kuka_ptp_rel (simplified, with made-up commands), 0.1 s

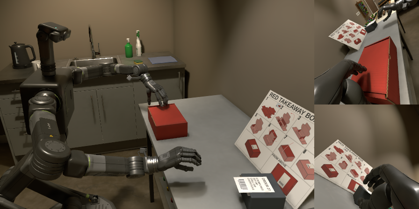R joints 83 75 -107 100 -52 -46 140, 604 -434 936, 86 -6 -51, 51 -5 86, 34, tips 15 22 124, 21 71 125, 4 72 125, -12 71 121, -27 73 109. L joints 84 51 -74 103 89 -49 -5, 532 122 951, 12 -17 -98, -57 80 -21, 96, tips 15 12 123, 20 -102 125, 4 -106 125, -13 -106 121, -28 -104 102. Torso joints 240. Base. Camera 382 -1201 1530, 11 91 -40, 99 -13 -3

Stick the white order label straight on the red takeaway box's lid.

R: PTP_REL {A1 -0.29, A2 -0.92, A3 1.01, A4 -4.69, A5 -1.75, A6 2.69, A7 3.09}
R: GRIP(29.4)
L: PTP_REL {A1 0.01, A2 0.03, A3 0.01, A4 0.06, A5 -0.02, A6 0.00, A7 0.04}
